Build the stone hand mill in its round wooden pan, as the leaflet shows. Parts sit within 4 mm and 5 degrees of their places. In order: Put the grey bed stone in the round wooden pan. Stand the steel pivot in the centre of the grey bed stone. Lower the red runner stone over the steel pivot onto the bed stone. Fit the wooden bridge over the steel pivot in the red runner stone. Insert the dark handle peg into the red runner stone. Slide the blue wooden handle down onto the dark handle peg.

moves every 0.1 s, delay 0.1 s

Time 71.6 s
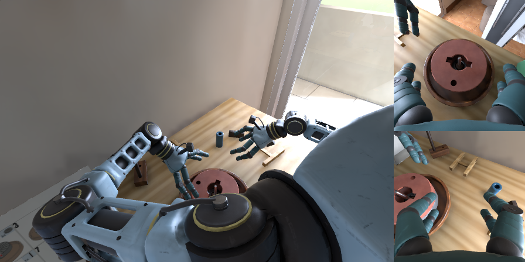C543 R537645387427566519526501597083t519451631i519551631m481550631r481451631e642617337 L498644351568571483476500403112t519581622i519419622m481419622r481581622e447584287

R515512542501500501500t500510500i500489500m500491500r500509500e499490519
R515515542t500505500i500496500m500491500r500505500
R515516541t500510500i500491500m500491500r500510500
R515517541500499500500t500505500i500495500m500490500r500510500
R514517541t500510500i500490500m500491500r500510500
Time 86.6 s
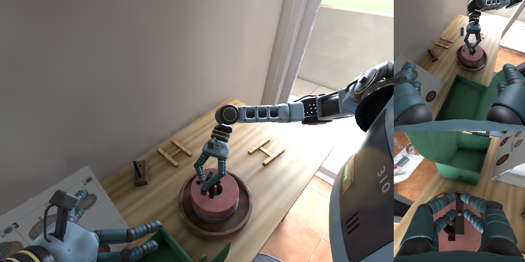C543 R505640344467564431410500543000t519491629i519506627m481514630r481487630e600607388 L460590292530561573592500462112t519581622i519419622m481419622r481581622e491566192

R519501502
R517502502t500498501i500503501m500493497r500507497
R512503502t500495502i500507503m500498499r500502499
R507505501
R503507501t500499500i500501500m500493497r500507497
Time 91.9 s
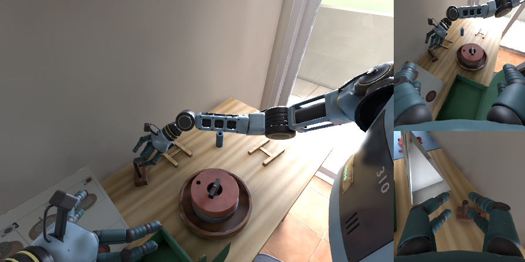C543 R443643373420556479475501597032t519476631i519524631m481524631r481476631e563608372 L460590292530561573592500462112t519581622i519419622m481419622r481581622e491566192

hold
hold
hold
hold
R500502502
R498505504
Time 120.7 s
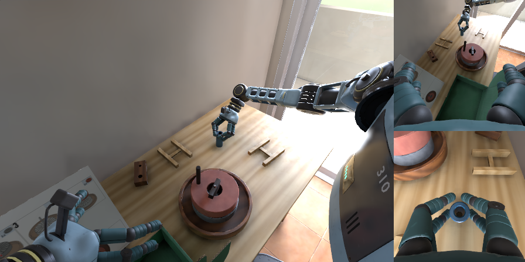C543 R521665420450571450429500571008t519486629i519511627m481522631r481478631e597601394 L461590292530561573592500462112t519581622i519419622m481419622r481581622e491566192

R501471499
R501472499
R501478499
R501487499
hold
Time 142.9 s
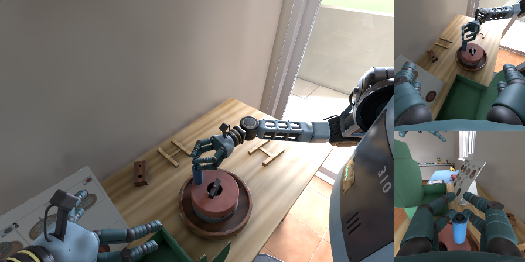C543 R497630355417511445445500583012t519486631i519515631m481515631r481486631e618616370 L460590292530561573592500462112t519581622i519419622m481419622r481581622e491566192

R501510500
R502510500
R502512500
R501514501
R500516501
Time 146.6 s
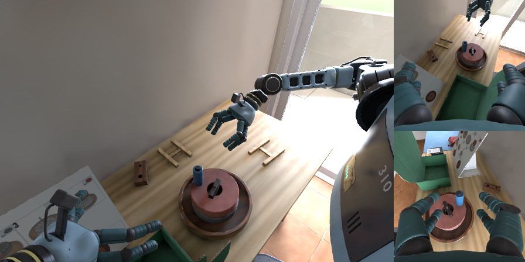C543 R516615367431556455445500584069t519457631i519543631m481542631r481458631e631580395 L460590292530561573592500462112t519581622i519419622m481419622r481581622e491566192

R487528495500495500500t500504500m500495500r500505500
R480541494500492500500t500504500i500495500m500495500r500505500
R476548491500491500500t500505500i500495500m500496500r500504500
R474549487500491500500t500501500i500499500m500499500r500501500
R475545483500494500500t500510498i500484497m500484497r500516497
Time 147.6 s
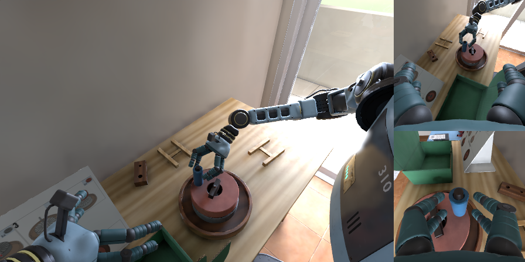C543 R498647356438556445434501575051t519466631i519533631m481533631r481467631e608605388 L460590292530561573592500462112t519581622i519419622m481419622r481581622e491566192

R491514488
R496508489
R501504492
R504501493
R505500496
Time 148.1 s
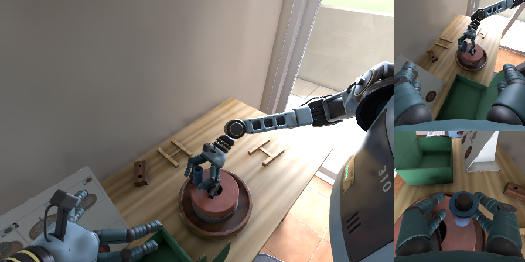C543 R496651351438556446434500576051t519466631i519534631m481534631r481466631e606608386 L460590292530561573592500462112t519581622i519419622m481419622r481581622e491566192

R505500497
R505499498
R504499498
R504499498
Rm500498500
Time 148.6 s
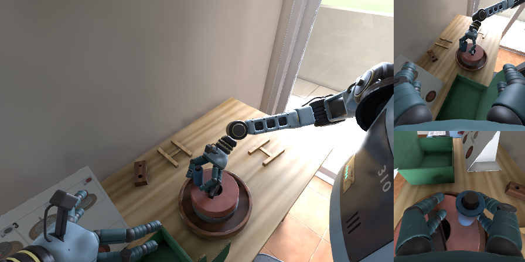C543 R497651350438556446435500576051t519466631i519534631m481536631r481466631e607608386 L460590292530561573592500462112t519581622i519419622m481419622r481581622e491566192

Rm500497500
Rm500496500
Rm500495500
hold
Rm500494500
hold
R501499499499501499500m500493499
R501499499497502498500
R501498499495504496500m500493499
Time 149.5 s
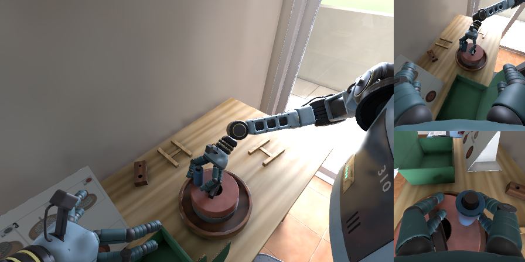C543 R498651350438556446435501576051t519466631i519534631m481536631r481466631e608608386 L460590292530561573592500462112t519581622i519419622m481419622r481581622e491566192

R502498499494505496500
R502498498496504496500m500493499
Rm500492499
R503499498499501499500
Rm500491499
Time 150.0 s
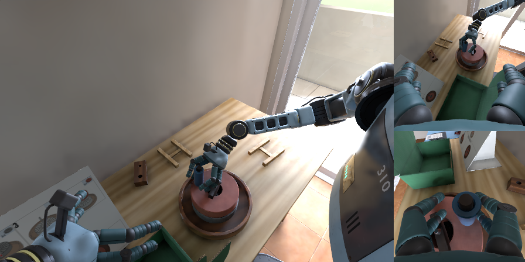C543 R497650350438556446439508579051t519466631i519534631m481536631r481466631e607608386 L460590292530561573592500462112t519581622i519419622m481419622r481581622e491566192

Rm500490499
hold
Rm500489499
hold
Rm500488499
R504500498
R504499497m500487499
R505499497
Rm500486498
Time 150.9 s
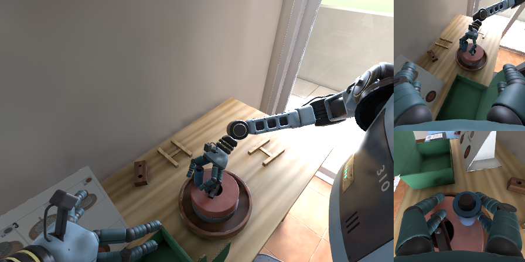C543 R498650350437556446439508579051t519466631i519534631m481537632r481466631e608607386 L460590292530561573592500462112t519581622i519419622m481419622r481581622e491566192

Rm500485498
R504500497m500484498
hold
Rm500485497
hold
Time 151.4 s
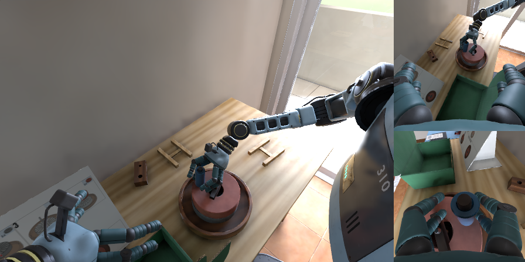C543 R498650350437556446439508579051t519466631i519534631m481534632r481466631e608607386 L460590292530561573592500462112t519581622i519419622m481419622r481581622e491566192

hold
hold
hold
R502499499m500489498
R501499500
R499499502
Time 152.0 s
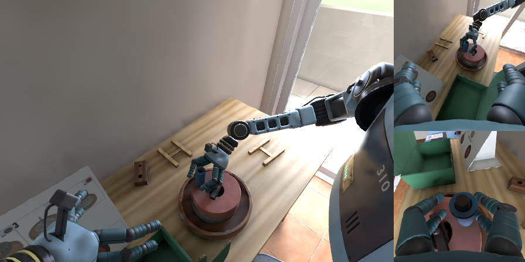C543 R498650350437556446439508579051t519466631i519534631m481533631r481466631e608607386 L460590292530561573592500462112t519581622i519419622m481419622r481581622e491566192

R496499504m500490498
R495499505
R495499505m500494499
Rm500498500
Rm500502501
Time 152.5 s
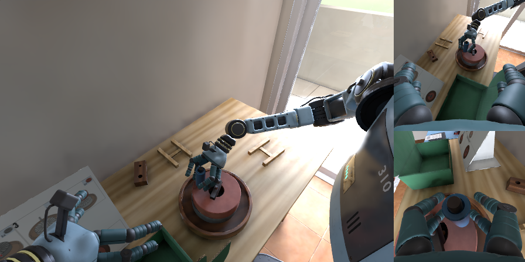C543 R496650351438556446439509579051t519466631i519534631m481525630r481466631e606608386 L461590292530561573592500462112t519581622i519419622m481419622r481581622e491566192

R500500501m500508501
Rm500509501
hold
hold
R502499502502498501500
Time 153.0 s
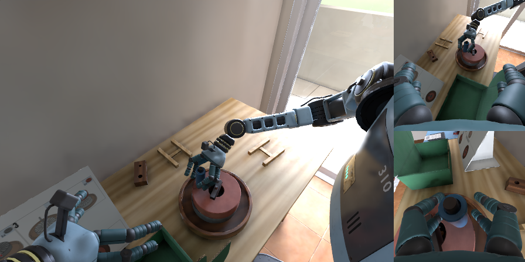C543 R496651352438556446439509579051t519466631i519534631m481532631r481466631e606608386 L460590292530561573592500462112t519581622i519419622m481419622r481581622e491566192

R504499505503497503500
R506499507505496504500
R506500507505496504500
R501500507504497503500
R497500507502498502500
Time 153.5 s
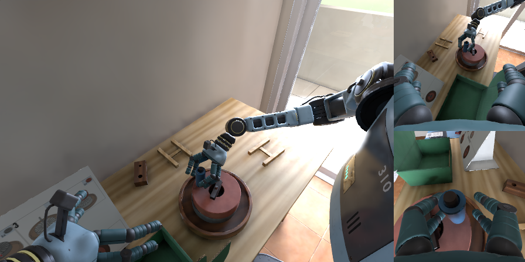C543 R497650354438556446436503577051t519466631i519534631m481533631r481466631e607607386 L460590292530561573592500462112t519581622i519419622m481419622r481581622e491566192

R494499506
R494499505
R495500505r500502500
R495500504r500504500
Rr500507500
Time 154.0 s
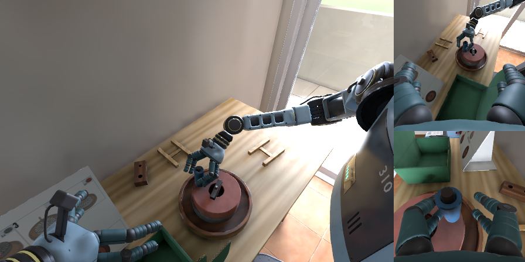C543 R495650356438556445434500575051t519466631i519534631m481533631r481460631e604608386 L461590292530561573592500462112t519581622i519419622m481419622r481581622e491566192

Rr500509500
Rt500502500i500497500m500498500r500505500
R500500501t500508499i500489499m500489499r500512499
R503500498t500513498i500480496m500480496r500521497
R506499494r500521497
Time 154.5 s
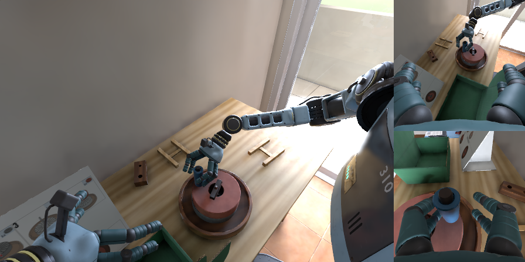C543 R494650356438556445434500575042t519469631i519528631m481528630r481461631e604608386 L461590292530561573592500462112t519581622i519419622m481419622r481581622e491566192

R507499493i500490498m500490498
R507498493t500504500i500498500m500498500r500511499
R506499495t500501500i500503501m500502501r500505499
Rt500487502i500519503m500519503r500494501
Rm500520502r500492501
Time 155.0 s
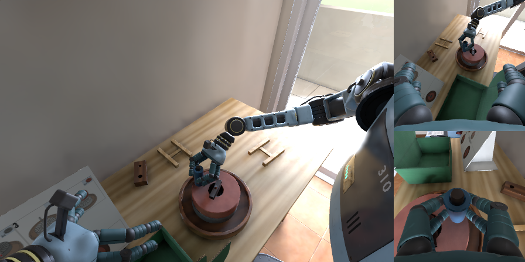C543 R496650354438556446434500576020t519479629i519516628m481520629r481473630e607607386 L460590292530561573592500462112t519581622i519419622m481419622r481581622e491566192

Rt500490501m500517501
Rm500505500r500497500
R501499501m500499500
R502497502m500497500
R505494504t500495500i500506500m500502500r500495500
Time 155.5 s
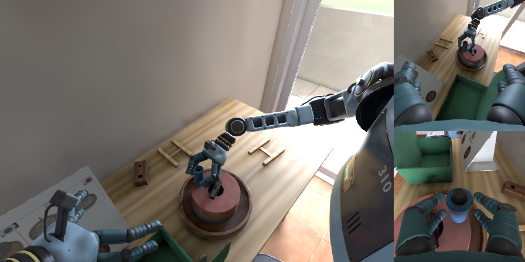C543 R497650354438556446434500575051t519466631i519533631m481537631r481466631e607607386 L460590292530561573592500462112t519581622i519419622m481419622r481581622e491566192

R511488508
R517480512t500495500i500506500m500505500r500495500
R522472516t500494500i500506500m500506500r500494500
R525464519
R526460519500501500500t500497500
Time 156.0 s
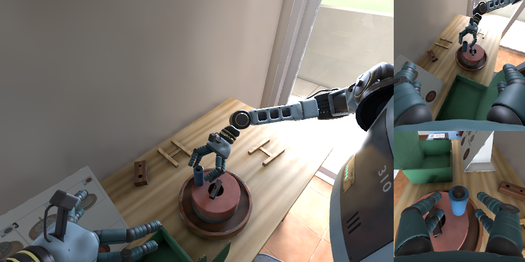C543 R502643359437556446435500576066t519459631i519541631m481541631r481459631e614600391 L460590292530561573592500462112t519581622i519419622m481419622r481581622e491566192

R526458518
R524459514500504500500
R523461511500506500500
R521464507499507500500
R518467504499506500500
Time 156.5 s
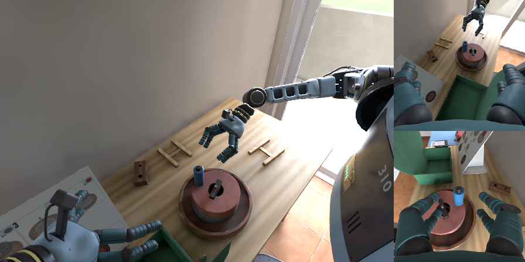C543 R513625366435557450439500579069t519457631i519543631m481543631r481457631e625581398 L461590292530561573592500462112t519581622i519419622m481419622r481581622e491566192

R513475502499505500500
R509484501
R505492501500502501500
hold
hold
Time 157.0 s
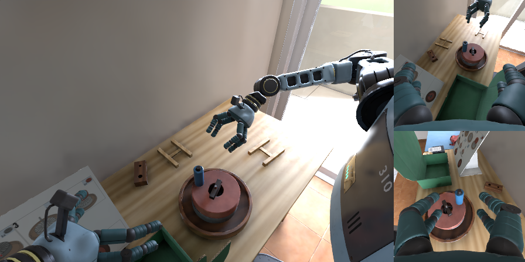C543 R517617368432556453444501583069t519457631i519543631m481543631r481457631e630575398 L461590292530561573592500462112t519581622i519419622m481419622r481581622e491566192

R501499499
hold
hold
hold
hold
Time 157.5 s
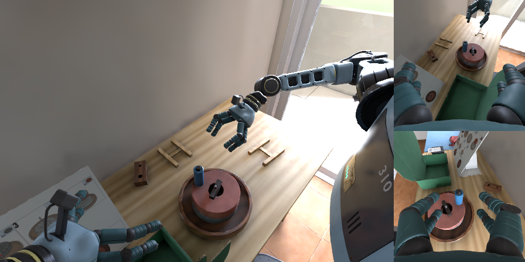C543 R517617368431556454444500583069t519457631i519543631m481543631r481457631e630576397 L460590292530561573592500462112t519581622i519419622m481419622r481581622e491566192

hold
hold
hold
hold
hold
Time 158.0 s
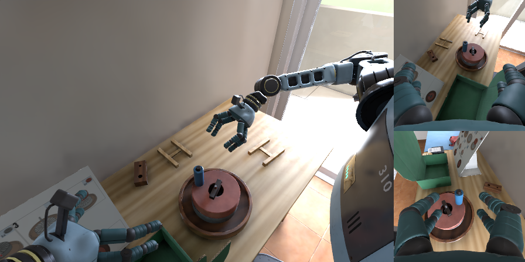C543 R517617368431556454444500583069t519457631i519543631m481543631r481457631e630576397 L461590292530561573592500462112t519581622i519419622m481419622r481581622e491566192

done
